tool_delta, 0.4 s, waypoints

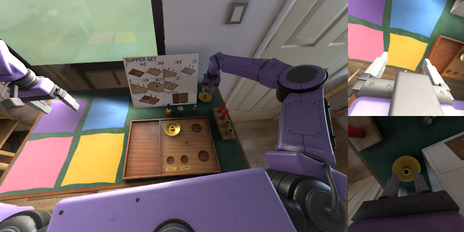R 214 555 532, 0 100 0, -99 0 12, 40. L -437 365 264, 0 100 0, 99 0 14, 94. Base. Head -8 58. Camera 630, 0 85 53, 100 0 0

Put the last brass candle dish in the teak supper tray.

R498501540500499500500 L500500500 B500500500
